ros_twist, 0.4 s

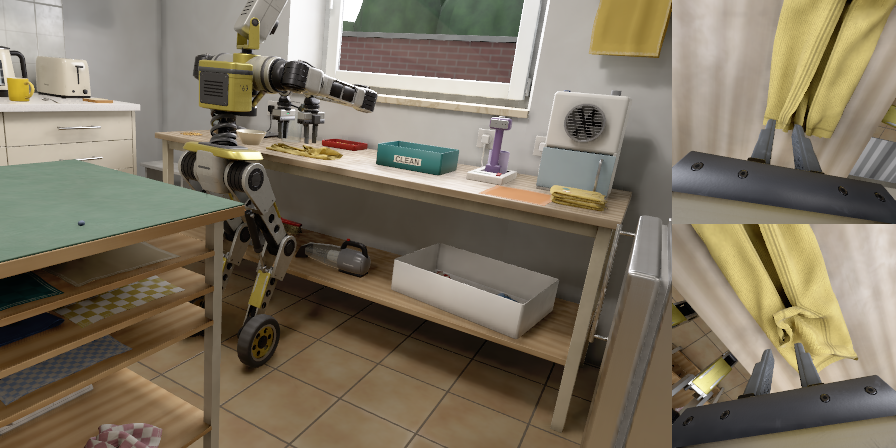R 371 -74 852, 5 0 -100, 95 -30 5, 30. L 446 136 842, 0 0 -100, -100 -1 0, 24. Base. Camera -1413 -1326 1121, 82 50 -28, 54 -84 8

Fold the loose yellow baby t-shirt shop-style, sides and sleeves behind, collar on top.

right_twist: {linear: {x: -0.002, y: 0.005, z: -0.055}, angular: {x: 0.01, y: 0.00, z: -0.03}}
right_gripper: {position: 0.030}
left_twist: {linear: {x: 0.000, y: 0.002, z: -0.056}, angular: {x: 0.00, y: 0.00, z: 0.00}}
left_gripper: {position: 0.021}
cmd_vel: {linear: {x: 0.000, y: 0.000}, angular: {z: 0.000}}
